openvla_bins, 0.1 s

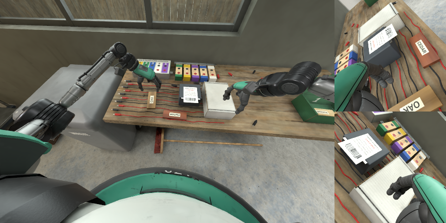R 280 -32 482, 0 63 77, -21 -76 62, 68, tips 15 5 125, 23 88 126, 6 88 125, -9 40 66, -21 40 59. L -95 -122 603, 0 57 82, -100 2 -1, 67, tips 15 -6 124, 24 -88 125, 6 -88 125, -10 -40 66, -21 -39 60. Base. Head 8 53. Camera 527, -1 -57 -82

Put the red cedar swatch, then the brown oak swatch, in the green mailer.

128 128 128 128 128 128 179 128 128 128 128 128 128 128 128 128 128 128 128 128 128 128 128 131 133 128 128 128 180 128 128 128 128 128 128 128 128 128 128 128 128 128 128 128 128 128 128 128 128
